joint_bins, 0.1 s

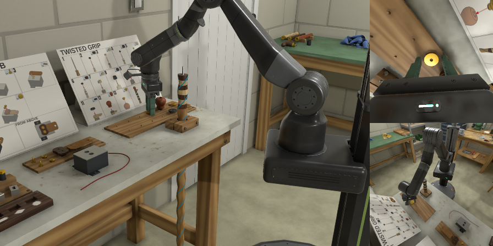R joints 12 55 69 0 56 -42, 630 -185 25, 0 0 -100, 51 -86 0, 49. Torso joints 422. Base. Camera 169 1306 600, 20 -91 -37, -98 -22 2

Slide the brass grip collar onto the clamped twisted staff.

128 129 128 128 127 128 114 128 128 128 128
